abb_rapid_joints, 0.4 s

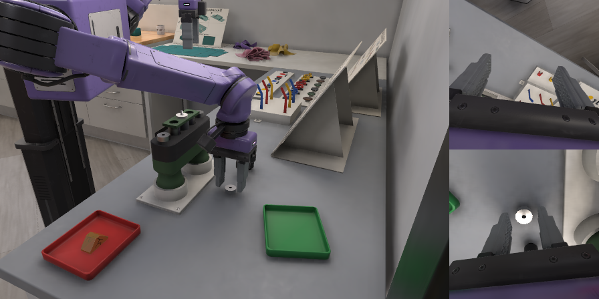R joints 108 58 56 100 -60 -83 -9, 506 -308 878, 0 0 -100, -95 32 0, 41. L joints 142 40 68 123 100 99 -138, 345 98 1113, 0 0 -100, 0 100 0, 94. Torso joints 748. Base. Camera 546 -909 1269, -8 89 -46, 99 10 2
T_ROB_R: MoveAbsJ [107.5,58.2,55.9,100.3,-60.2,-82.7,-9.5], vmax, fine, tool0;
T_ROB_R: g_MoveTo 41.0;
T_ROB_L: MoveAbsJ [142.4,40.0,68.2,123.5,99.9,99.3,-137.6], vmax, fine, tool0;
T_ROB_L: g_MoveTo 94.0;
Set_torso [747.5];
Set_base [0.0,0.0,0.0];

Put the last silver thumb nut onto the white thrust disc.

T_ROB_R: MoveAbsJ [105.8,57.9,56.0,99.8,-61.7,-81.2,-9.9], vmax, fine, tool0;
T_ROB_L: MoveAbsJ [142.5,40.0,68.3,123.4,100.0,99.5,-137.7], vmax, fine, tool0;
Set_torso [746.4];
Set_base [0.0,0.1,0.0];
